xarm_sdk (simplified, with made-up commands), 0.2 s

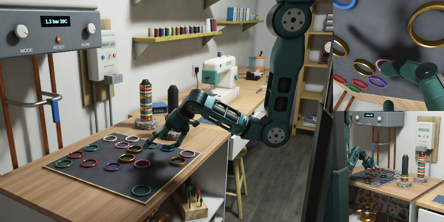R 458 -32 66, 45 4 -89, -28 95 -10, 95, tips 0 -81 152, -2 -1 144, -73 42 153. Base. Camera 224 960 523, 21 -93 -30, -98 -22 0
arm.set_servo_cartesian([457.8, -31.6, 66.2, -173.6, 26.0, -160.8])
arm.set_gripper_position(545)
arm.move_thumb(0.0, -80.9, 152.3)
arm.move_index(-1.8, -1.1, 144.2)
arm.move_middle(-72.8, 42.0, 152.6)
base.move(0.0, 0.0, 0.0)

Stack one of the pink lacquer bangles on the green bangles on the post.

arm.set_servo_cartesian([471.9, 13.9, 55.3, -174.1, 26.4, -158.7])
arm.set_gripper_position(546)
arm.move_index(-1.5, -0.8, 144.3)
arm.move_middle(-72.7, 42.0, 152.6)
base.move(-0.1, 0.0, 0.0)
